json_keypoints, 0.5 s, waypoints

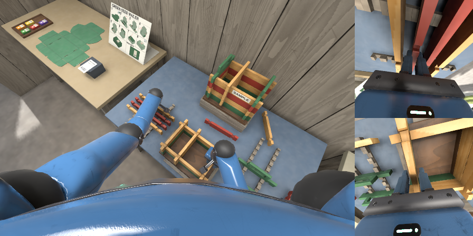R 271 -171 120, 0 1 -100, 63 77 1, 29. L 625 166 44, 19 24 -95, -78 63 0, 14. Base. Head 0 62. Camera 95 0 927, 47 0 -88, 0 -100 0
{"right": {"points": [270.8, -172.2, 239.9, 255.7, -190.2, 119.8, 286.4, -152.7, 120.1]}, "left": {"points": [602.2, 137.3, 158.0, 612.4, 176.8, 43.9, 638.5, 155.7, 43.9]}, "base": [0.0, 0.0, 0.000], "head": [0.001, 1.082]}

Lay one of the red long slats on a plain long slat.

{"right": {"points": [288.8, -206.2, 274.9, 276.6, -226.9, 154.5, 307.5, -184.5, 155.5]}, "left": {"points": [587.0, 130.3, 215.4, 601.4, 163.6, 100.6, 614.9, 148.9, 99.8]}}
